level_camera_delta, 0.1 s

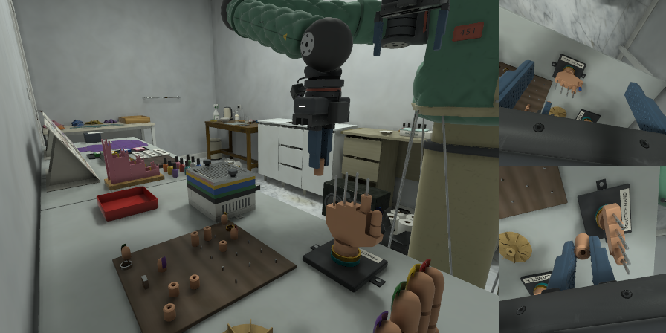R 135 130 504, 0 100 0, 79 0 61, 18. L 355 -94 649, 0 100 0, 75 0 -66, 110. Base. Camera 1167, 0 27 96, 100 2 0

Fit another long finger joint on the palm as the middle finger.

R548480496500500500482 L500500500
